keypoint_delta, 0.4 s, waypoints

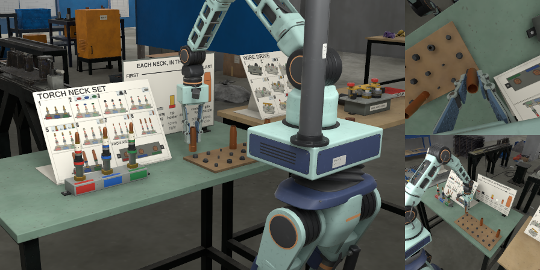R -33 497 1712, 0 100 0, -91 0 -41, 26. Base. Camera 586, 0 28 96, 100 0 0

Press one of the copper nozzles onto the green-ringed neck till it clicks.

R415414428491501495512501504 B500500500
